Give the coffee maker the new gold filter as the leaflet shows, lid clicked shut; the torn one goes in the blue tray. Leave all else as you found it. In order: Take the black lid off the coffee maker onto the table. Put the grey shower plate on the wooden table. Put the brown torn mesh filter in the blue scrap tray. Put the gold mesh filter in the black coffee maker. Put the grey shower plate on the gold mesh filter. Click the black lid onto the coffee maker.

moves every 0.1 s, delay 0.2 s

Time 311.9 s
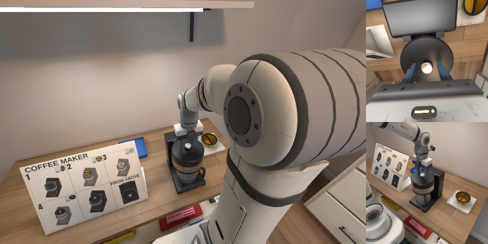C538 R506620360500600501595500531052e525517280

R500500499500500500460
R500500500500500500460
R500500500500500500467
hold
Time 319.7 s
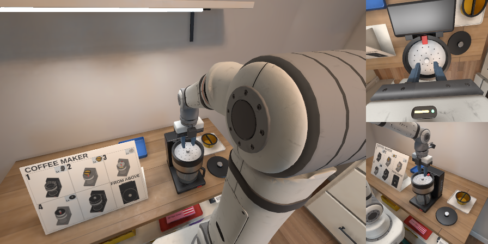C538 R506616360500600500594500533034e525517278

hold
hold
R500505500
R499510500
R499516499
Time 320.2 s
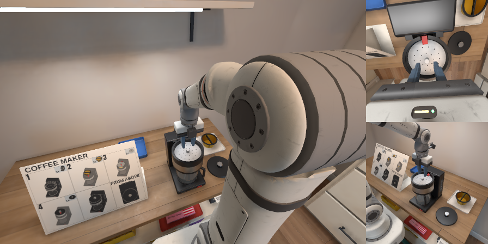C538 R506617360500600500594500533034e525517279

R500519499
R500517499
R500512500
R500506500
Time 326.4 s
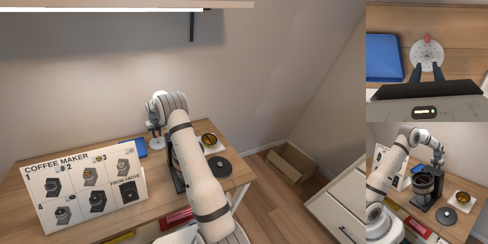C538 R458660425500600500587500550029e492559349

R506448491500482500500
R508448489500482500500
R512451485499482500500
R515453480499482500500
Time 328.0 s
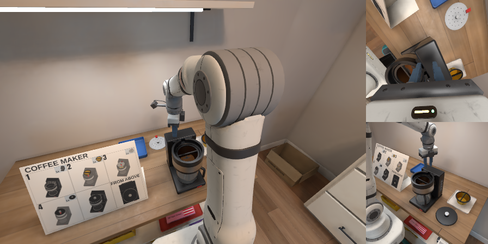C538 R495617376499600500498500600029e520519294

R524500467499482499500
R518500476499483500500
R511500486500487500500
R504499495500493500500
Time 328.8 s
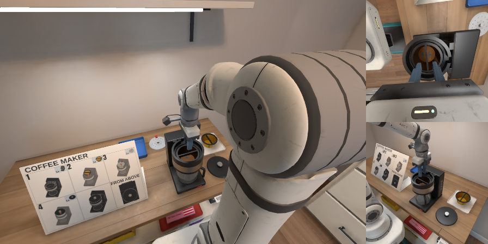C538 R506617360499600500466500594029e525517278

hold
R500508500
R500517499
R500527499
R501532500
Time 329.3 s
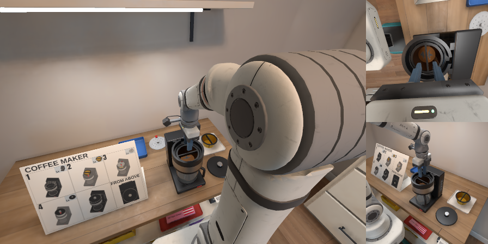C538 R506620360499600500466500594029e525517280

R501529500
R500521500
R500511499
hold
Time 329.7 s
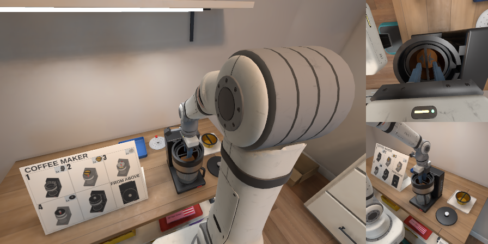C538 R506632360499600500466500594029e523518287

hold
R500499500500500500471
hold
hold
hold
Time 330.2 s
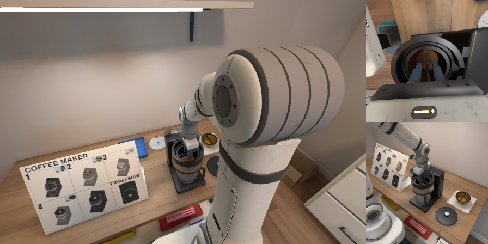C538 R506633360499600500466500594023e523518287

hold
hold
R500499500
R500492500
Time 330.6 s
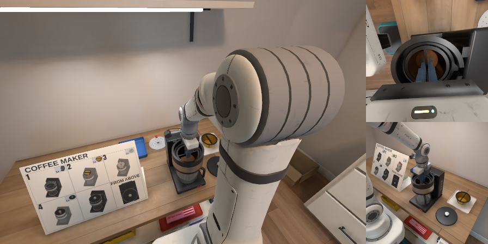C538 R506633360499600500466500594005e523518287

R500483500
R500470500
R500460500
R499457501500502500500
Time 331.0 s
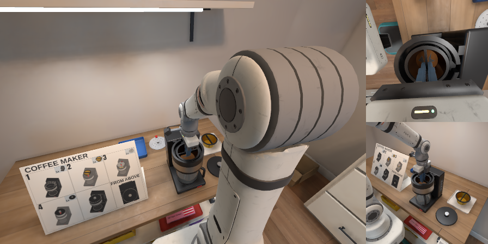C538 R506626360499600500466500594005e524517283

R497461502499504500500
R488468506499507499500
R478475512500509500500
R466483519500510500500
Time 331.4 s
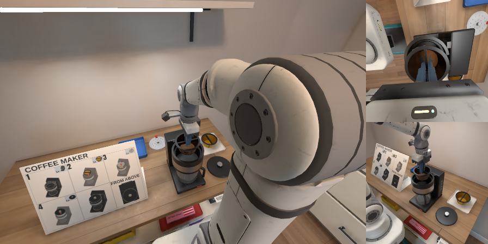C538 R504609361500600500472500596005e525517277

R457490523500510500500
R452496526500510500500
R452499526500510501500
R453502526500510501500
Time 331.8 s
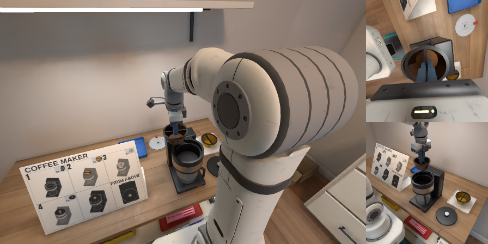C538 R487604370501600500486500599005e521518287

R453504526500510501500
R452507526500510501500
R452509525501511501500
R453511525501511500500
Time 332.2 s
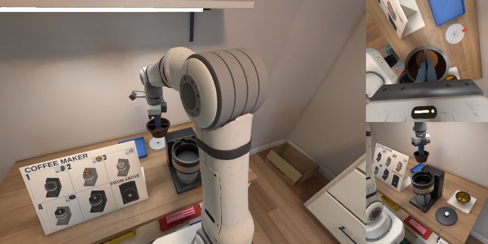C538 R467606381500600499501501600005e511522302

R454513525500510500500
R455517525500510501500
R456521525501510501500
R458525523501510501500
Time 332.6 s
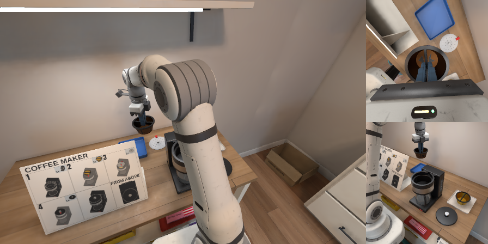C538 R448611391500600499517501599005e498531316

R460530522500510500500
R463535520500510500500
R467539518501510501500
R472543515501510501500
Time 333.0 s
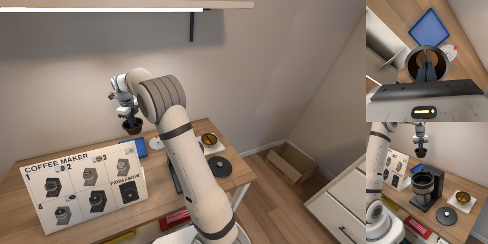C538 R430624401501600499531500595005e485543328

R477546513501510501500
R482550511500510500500
R487552508500510500500
R492552505500510501500
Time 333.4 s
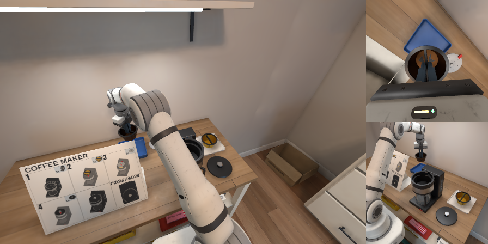C538 R420643406500600500545500589005e476557336

R495551503501510501500
R498543501
R500535500500502500500
R501523500
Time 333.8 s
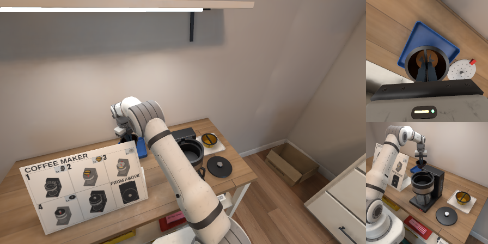C538 R417664408500600500556500583005e471567341

R501515500
R500507499
hold
hold
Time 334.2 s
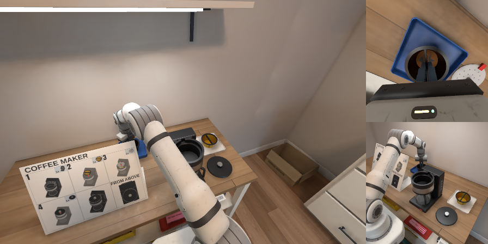C538 R417672408500600500556500583005e470570343

R500500500
R500500500500500500514
hold
hold
hold
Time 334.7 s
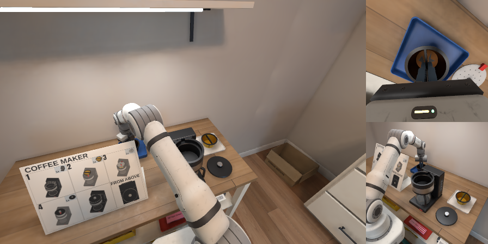C538 R417672408500600500556500583010e470570343

R500498500
R500491500
R501481500500500500509
R504468500500502500500
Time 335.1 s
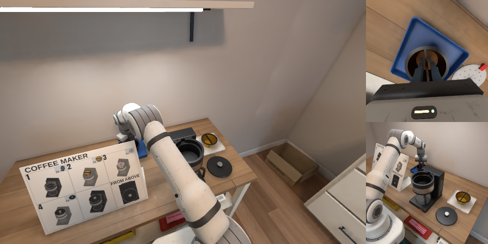C538 R417671408500600500556500583019e470570343

R508458501500505500500
R518455502500506500500
R529457503500506500500
R540463504500506500500
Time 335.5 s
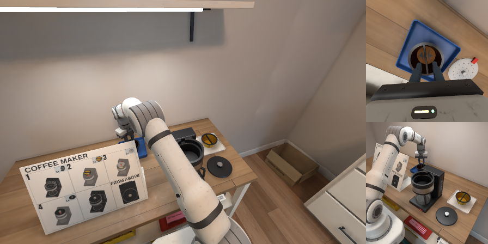C538 R420657408499600500560500580028e475561339

R546470505500506500500
R550478506499506499500
R551483506499506499500
R553487506500506499500
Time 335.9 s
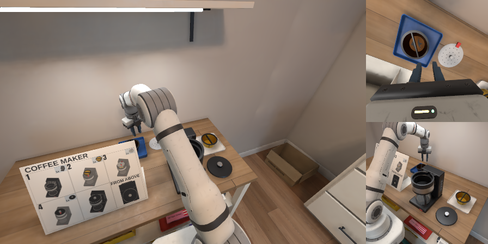C538 R437643410499600501567500574028e487549336

R554490506500506500500
R554493506500506500500
R554495507500506500500
R554497507500506499500
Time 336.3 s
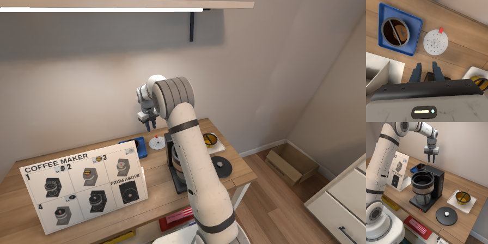C538 R460637413499600500573500568028e498542335

R555498506500506499500
R555500506500506499500
R554500506500506500500
R554502507500506500500
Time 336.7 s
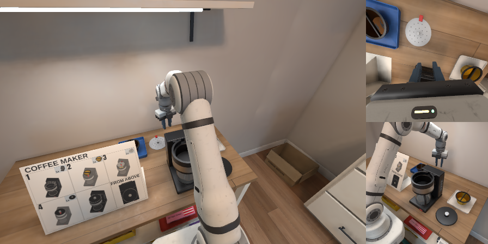C538 R483636416500600500579500561028e509538334

R554503507500506500500
R554505507500506499500
R554507506500506499500
R554510506500507499500
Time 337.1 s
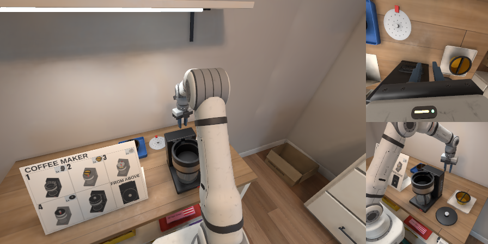C538 R506638418499600500584501554028e519538335

R553513506500507500500
R550519506500506500500
R547524506500506500500
R539530505500506499500
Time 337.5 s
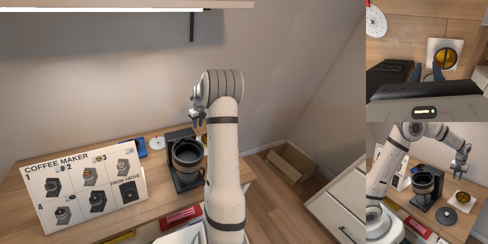C538 R529642421499600500589501546028e528541339

R529534504500506499500
R516531502500506499500
R507523501501506500500
R502511500
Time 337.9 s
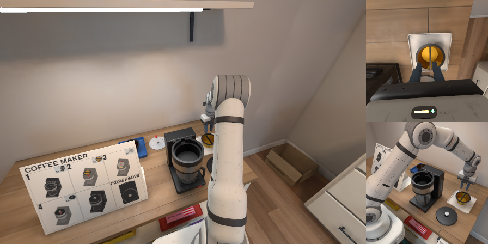C538 R544656423500600500593500538028e535547345

R501503499
R500500500
hold
hold
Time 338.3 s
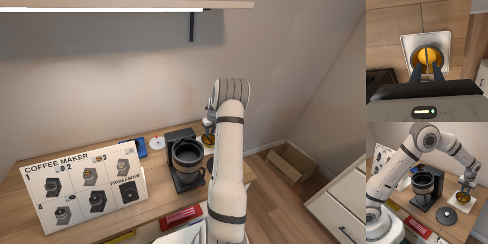C538 R545660423500600501594500534028e535548346

R500505498
R501512497
R501520497
R500524498
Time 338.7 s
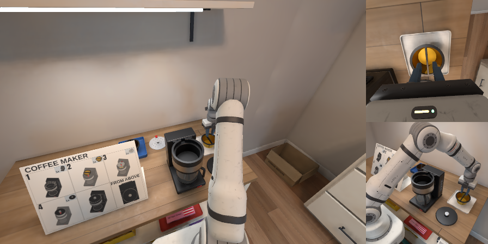C538 R545663423500600501594500534028e535549347

R500522499
R500515500
R500508499
hold
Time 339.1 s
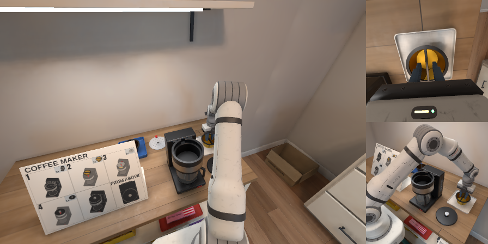C538 R545671422500600501594500534028e536553350

hold
R500499500500500500472
hold
hold
